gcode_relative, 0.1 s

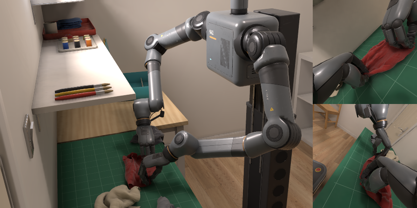R 412 -79 795, -2 2 -100, 21 98 2, 0, tips 17 43 121, 24 57 124, 6 58 124, -13 54 121. L 464 82 799, 19 -9 -98, -91 36 -21, 0, tips 17 -43 121, 24 -57 124, 6 -55 123, -13 -52 121. Base. Camera 732 1206 1581, -25 -89 -38, -95 29 -6

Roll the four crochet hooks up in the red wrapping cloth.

T1 G91 G1 X0.7 Y-0.3 Z1.7 A0.0 B0.0 C-0.2 S0.0
T2 G91 G1 X0.0 Y0.0 Z1.5 A0.2 B0.3 C0.2 S0.0
